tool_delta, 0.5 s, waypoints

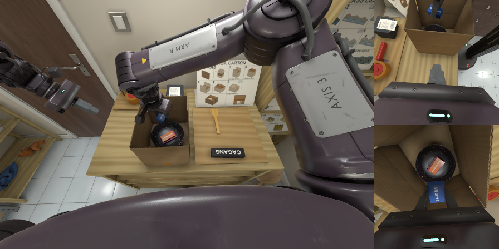R -111 448 350, 7 97 23, -95 0 30, 39. L -370 386 323, 58 82 2, 3 0 -100, 0. Base. Head -6 56. Camera 1491, 0 83 56, 100 0 0

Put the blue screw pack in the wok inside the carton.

R531500621500500500491 L500501500500500500501 B500500500 E499500
